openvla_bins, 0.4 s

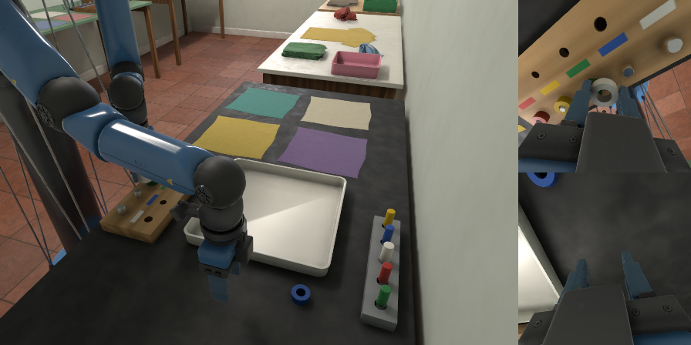R -58 196 617, -1 82 57, -30 55 -78, 50. L -300 4 893, -1 82 58, -89 26 -38, 39. Base. Camera 594, 0 -82 -58

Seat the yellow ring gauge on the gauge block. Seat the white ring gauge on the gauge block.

128 128 128 128 129 129 136 128 128 128 128 128 128 97 128 88 128
